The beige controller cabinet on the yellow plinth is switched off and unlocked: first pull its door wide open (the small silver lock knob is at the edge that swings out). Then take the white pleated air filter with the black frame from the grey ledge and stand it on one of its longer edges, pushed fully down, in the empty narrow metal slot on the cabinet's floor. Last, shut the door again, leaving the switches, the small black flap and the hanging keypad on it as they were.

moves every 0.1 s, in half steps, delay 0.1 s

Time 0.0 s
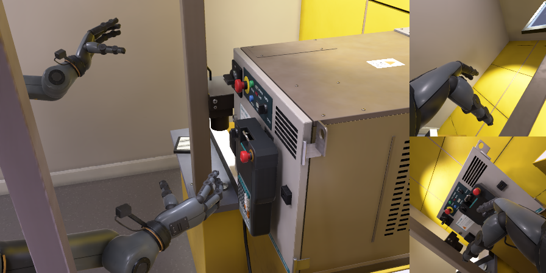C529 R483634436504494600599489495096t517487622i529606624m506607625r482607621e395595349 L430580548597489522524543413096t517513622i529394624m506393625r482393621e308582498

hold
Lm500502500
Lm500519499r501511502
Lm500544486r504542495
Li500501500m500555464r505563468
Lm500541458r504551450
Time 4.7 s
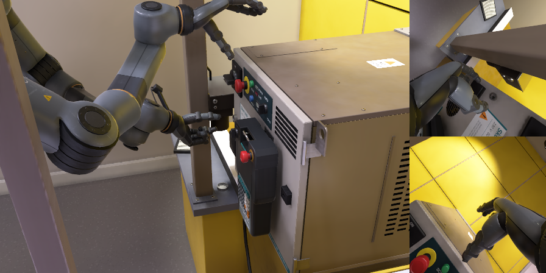C529 R517566488576564509554429545096t517487622i529606623m506607625r482607621e446576388 L497638514598502522511409460033t517487624i527420625m506456575r487460566e378595525

L560488524t500496500i500505500
L559490523t500496500
L540498513t500496500i500505500
L526498504t500496500i500504500
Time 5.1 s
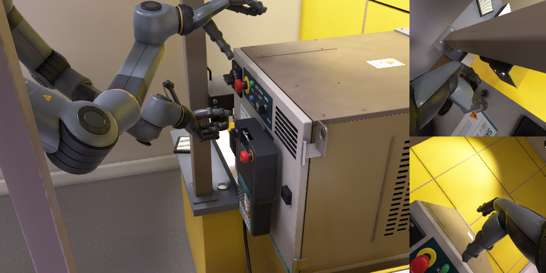C529 R517566488576564509554429545096t517487622i529606623m506607625r482607621e446576388 L506637518597502522511409460027t517484624i526424625m506456575r487460566e385594524

L517498502t500496500
Lt500493499i499507499m500500499
Lt501485497i499515496m500500497r500500497
L505502503t500499500i500499500m500500499r500500501
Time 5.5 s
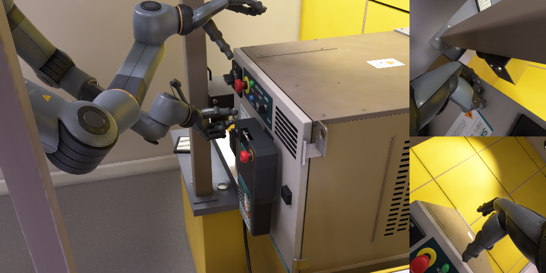C529 R516565488576564509554429545096t517487622i529606623m506607625r482607621e446576388 L510636518598501522510409460020t517480624i526429625m506456575r487460566e389593523

R502502501 Lm500500501r500500501
Lt499503502i500494502
Lt499500501
Lt499498501
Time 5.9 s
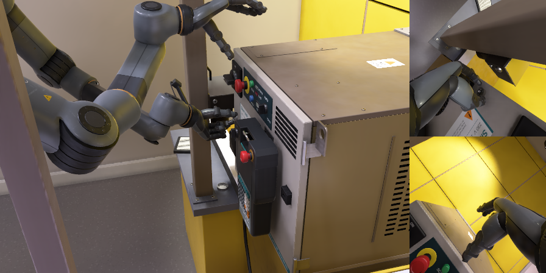C529 R517566488576564509554429545096t517487622i529606623m506607625r482607621e446576389 L510637519598502522511409460014t517473623i526429625m506456575r487460567e389593523

Lt500496500
hold
Lt499496500
hold
Lt499496500
Lt500495500
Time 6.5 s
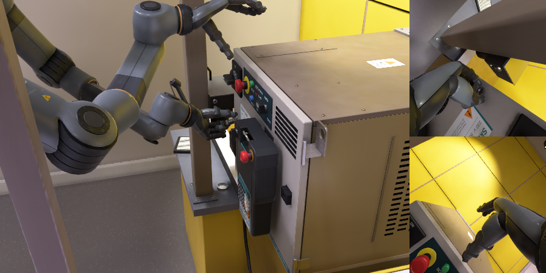C529 R516565488576564509554429545096t517487622i529606623m506607625r482607621e446576389 L510636518598501522510409460010t517469624i526429625m506456575r487460567e389593523

Lt500495500
Lt500495498i499507498
L507504502t501487495i499515496m500500497r500500498
Lt502480492i498521493r500500497
Lt502479492m500500497
Lm500500497r500500497
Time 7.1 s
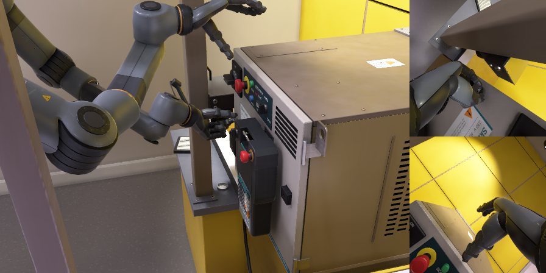C529 R516565488576564509554429545096t517487622i529606623m506607625r482607621e446576388 L510636518598501522510409460004t517466623i525435624m506456572r487460564e389593523

L500504500i499518494m500500497r500500497
L496504499500498502500m500500497r500500497
L487504497500496502500m500500497r500500497
L476502494500494500500
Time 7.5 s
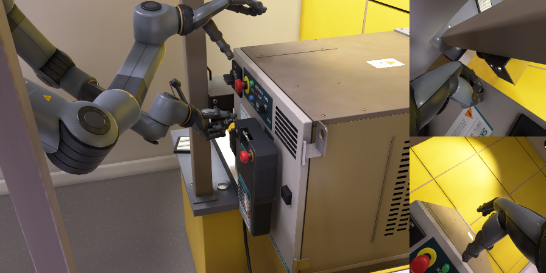C529 R517566488576564509554429545096t517487622i529606623m506607625r482607621e446576388 L509637518597502523511409460000t516461622i525440623m506456569r487460561e388593523

L467500492500492500500t503487495m500500497r500499497
L455500486500490500500t503486495i499513495m500500497
R498498499 L443500479500488500500
L434500475500486500500m500499498r500499499
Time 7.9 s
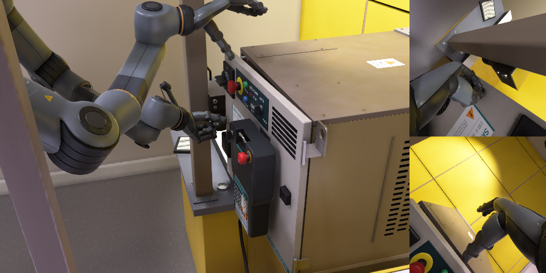C529 R517566488576564509554429545096t517487622i529606623m506607625r482607621e446576388 L501637516596502529514409461000t516460621i525441623m506456565r487459558e384595523

L431500472500486500500e458520479
R500500500 L432500467500486500500
L436500466500486500500
L442500467500486500500
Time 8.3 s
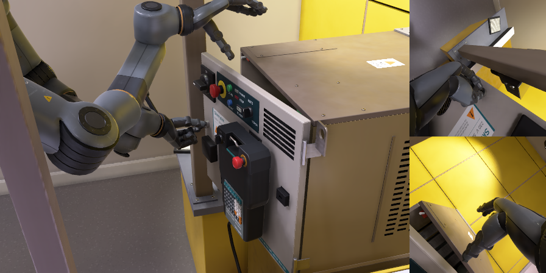C529 R517566488576564509554429545096t517487622i529606623m506607625r482607621e446576388 L486637509592503539518409463000t516460622i525441623m506455564r487458557e375599519

L454500472500488498500
L466500478500492498500
L483500490500496500500
L495500497
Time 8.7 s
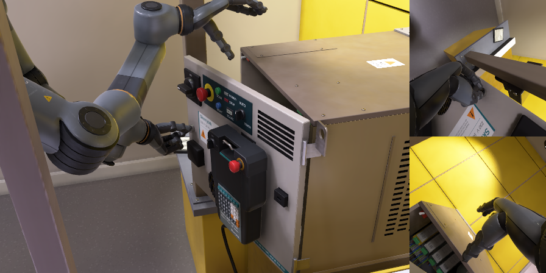C529 R517566488576564509554429545096t517487622i529606623m506607625r482607621e446576388 L477637504589502546521409464000t516460622i525441623m506455564r487458557e370601515

hold
hold
hold
hold
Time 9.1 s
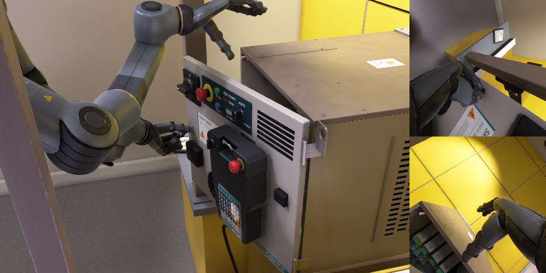C529 R517566488576564509554429545096t517487622i529606623m506607625r482607621e446576388 L477637504589502546521409464000t516460622i525441623m506455564r487458557e370601514

Lt503487495i499511496
Lt502499499i500502499m500501504r500501503
Lt501513501i501491501m500499507r500501505
Lt501519502i501487502m500501509r500501505
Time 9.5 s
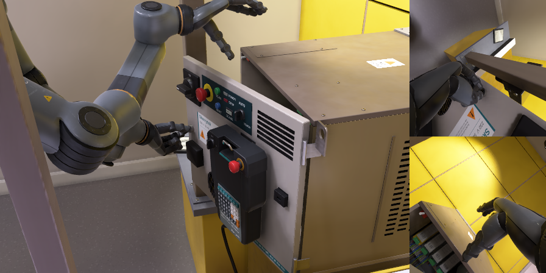C529 R517566488576564509554429545096t517487622i529606623m506607625r482607621e446576388 L477637504589502546521409464000t516461622i525441623m506456566r487459559e370601515

Lt500518502i501487502m500501508r500501506
Lr500501505
Li500498500m500500502
Lt500501500r500500502
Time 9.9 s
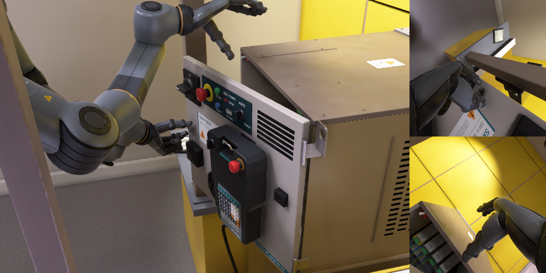C529 R517566488576564509554429545096t517487622i529606623m506607625r482607621e446576388 L477637504589502546521409464021t517479624i526428625m506457575r487460566e370601515

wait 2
L495500497
L488500493
L476500485
L462500479
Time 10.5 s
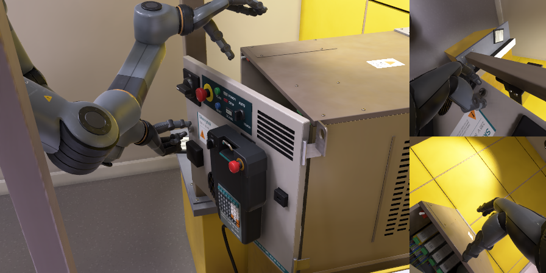C529 R517566488576564509554429545096t517487622i529606623m506607625r482607621e446576388 L476637503589502546521409464021t517480624i526428625m506456575r487460567e369601514

L462500479
hold
L495500497
hold
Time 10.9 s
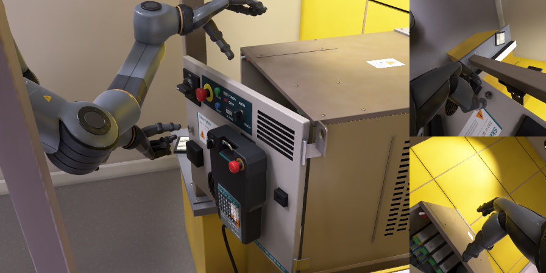C529 R517566488576564509554429545096t517487622i529606623m506607625r482607621e446576388 L469637499589502546521409464021t517480624i526428625m506456575r487460567e365602514

hold
Re511486493
R497500503e535454481
Re549428474
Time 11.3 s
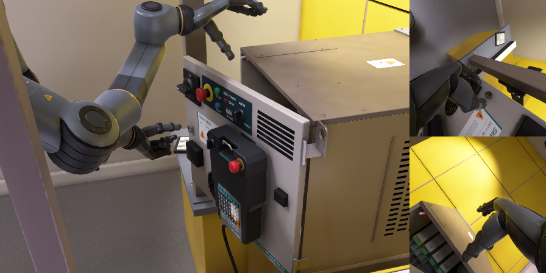C529 R517566488576564509554429545096t517487622i529606623m506607625r482607621e447575388 L470637499589502546521409464021t517480624i526428625m506456575r487460567e365602514

Re550414475
R500502500e543410481
Re536408489
R496500501e532402494
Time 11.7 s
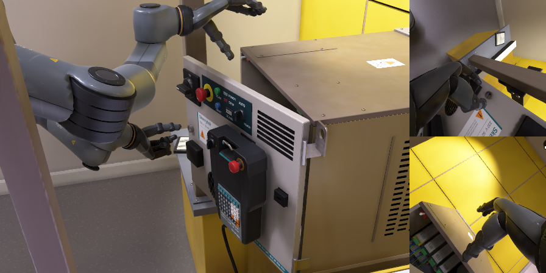C529 R517566488577563509554428544096t517487622i529606623m506607625r482607621e457557383 L470637499589502546521409464021t517480624i526428625m506456575r487460567e365602514

R498500500e524406504
R499500502499498502500e517404512
R498502500e513402518
Re503402522 Le500502498
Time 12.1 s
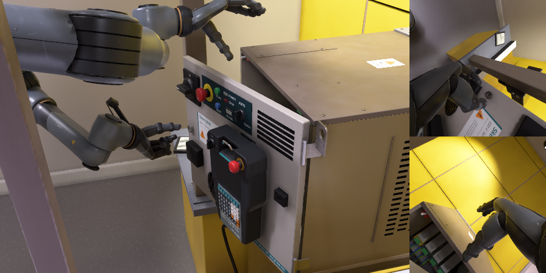C529 R517566489577563509554428544096t517487622i529606623m506607625r482607621e463537384 L470637499589502546521409464021t517480624i526428625m506456575r487460567e365601514

R498502500e497408532
Re491408537
R498502500e484410543
Re477412547
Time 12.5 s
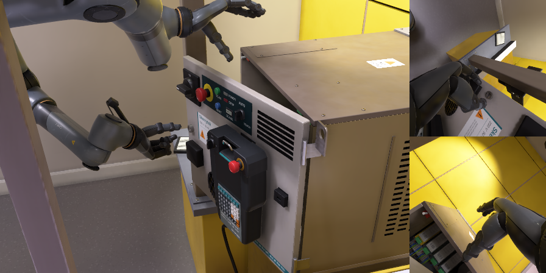C529 R517566488577563509554428544096t517487622i529606623m506607625r482607621e463516390 L470637499589502546521409464021t517480624i526428625m506456575r487460567e365601514

R498502500e470418553
R500502500e461422559
Re456430562
R500500498498502500500e458446556
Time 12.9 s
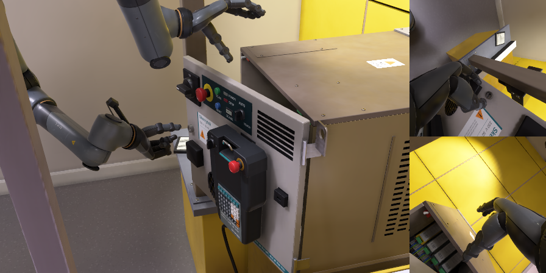C529 R517566488577563510554428544096t517487622i529606623m506607625r482607621e456499402 L470637499589502546521409464021t517480624i526428625m506456575r487460567e365602514

Re476472529
hold
R501500498
hold
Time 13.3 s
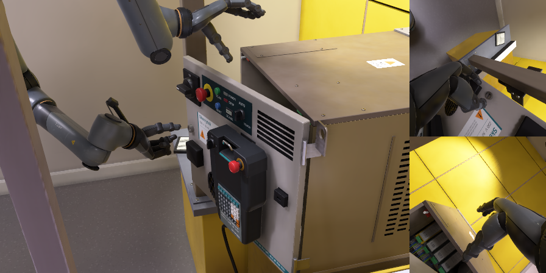C529 R517566488577563509554428544096t517487622i529606623m506607625r482607621e450492409 L469637500589502546521409464021t517480624i526428625m506456575r487460567e365602514

Lt500501500i500499500
L493500498487498497500t500507500i501493500
L482500494469496493500t500512500i501488500
L475498492458494490500t500516500i501484500
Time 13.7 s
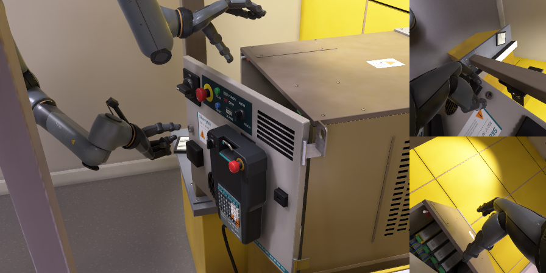C529 R517566488577564509554429544096t517487622i529606623m506607625r482607621e451492409 L469637499588503547520407468024t517482624i526426625m506456575r487460567e364602514

L474496494454490489500t500518500i502483500
L476494502451486485500t500517500i501483500
L477492514453480483500t500516498i501488500
L477490524456476480500i501491499
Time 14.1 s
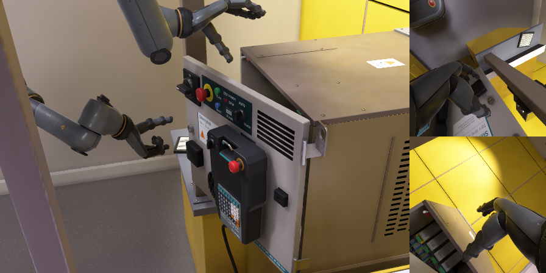C529 R517566488577564509554429544096t517487622i529606623m506607625r482607621e451492409 L464636498585512551513401502056t517503624i528404625m506456575r487460567e354601514

L479488534458472479500
L480490544460470479500
L480490552462470479500
L477492559462468479500
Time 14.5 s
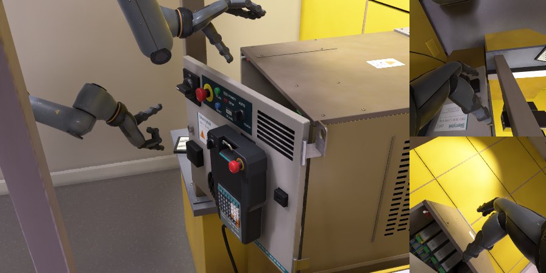C529 R517566488577564509554429544096t517487622i529606623m506607625r482607621e451492409 L459634506576518563493407535070t517512622i529395624m506456575r487460567e343599514

L476492563459468477500e449484484
L477494565459468477500
L477496567460468479500
L477496567460470479500
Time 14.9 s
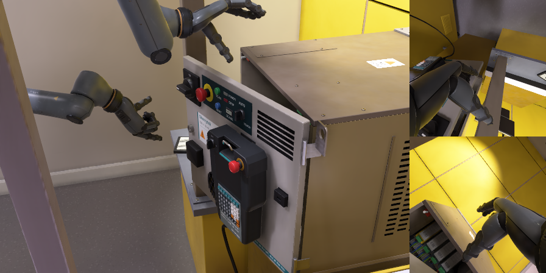C529 R517566488577564509554429544096t517487622i529606623m506607625r482607621e451492409 L453633520563527573467424557070t517512622i529395624m506456575r487460567e332596511

L476498570460470479500
L474498572460470481500
L475498574458470481500
L476498572458470481500
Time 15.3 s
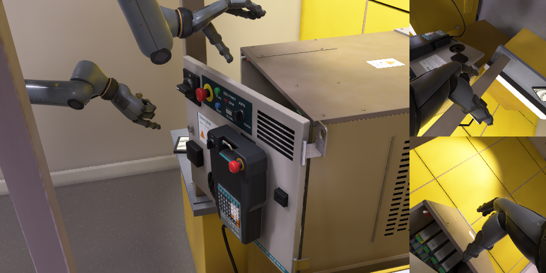C529 R517566488577564509554429544096t517487622i529606623m506607625r482607621e451492409 L448633535551541575443451566070t517512622i529395624m506456575r487460567e325592510

L475498574458470481500e483486504
L477498576458472481500e486486512
L478500578456472482500
L480498579456470482500
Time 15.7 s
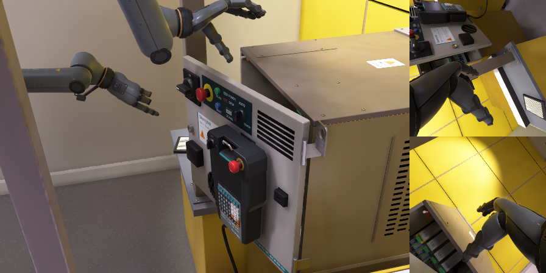C529 R517566488577564509554429544096t517487622i529606623m506607625r482607621e451492409 L442633551542558570424481562070t517512622i529395624m506456575r487460567e321589512

L481498581457470484500
L482498585457472484500
L484496586456470482500
L489494589458470481500
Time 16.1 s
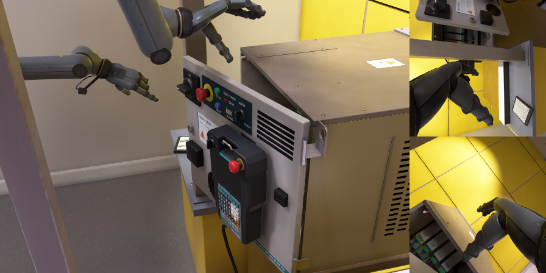C529 R517566488577564509554429544096t517487622i529606623m506607625r482607621e451492409 L437634569537574556411511544070t517512622i529395624m506456575r487460567e319584520

L494492594458470481500e515482546
L502488600458470481500e526486547
L509484605460470481500
L521478610463468476500
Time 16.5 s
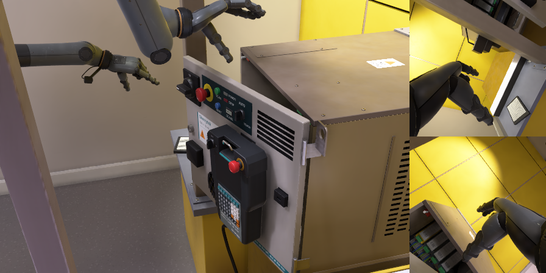C529 R517566488577564509554429544096t517487622i529606623m506607625r482607621e451492409 L436632589537584539407534516070t517512622i529395624m506456575r487460567e322580531

L533472609469468473500
R500500500 L537470594472474472500
L537472573476478471500
L525478552478480470500
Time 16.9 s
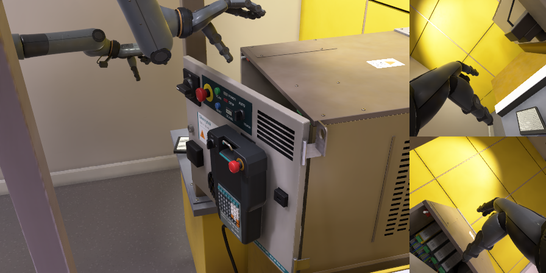C529 R517566488577564509554429544096t517487622i529606623m506607625r482607621e451492409 L442627612547584526416552485070t517512622i529395624m506456575r487460567e334580540

L512486530481482472500
L503494514487490481500
L500498502494496491500
hold
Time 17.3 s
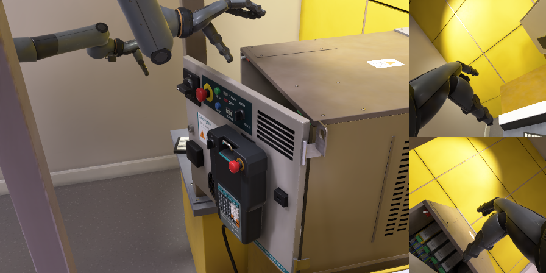C529 R517566488577564509554429544096t517487622i529606623m506607625r482607621e451492409 L446623620560577521430563467070t517512622i529395624m506456575r487460567e342584539

hold
hold
Lm500500501
Lm500498515r500501508
Li500499500m500480538r500497529
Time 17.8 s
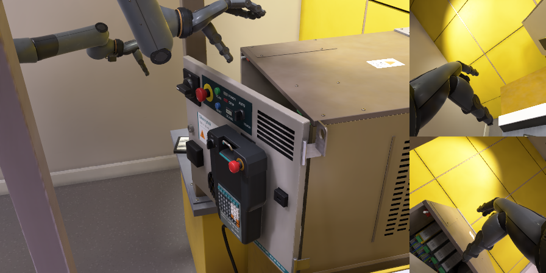C529 R517566488577564509554429544096t517487622i529606623m506607625r482607621e451492409 L446623620560577521431564466070t517513622i529395624m506456575r487460567e342584538

Lm500450545r498469550
Lm500442531r496442544
Lm500464511r495443523
Lm500482500r497462503
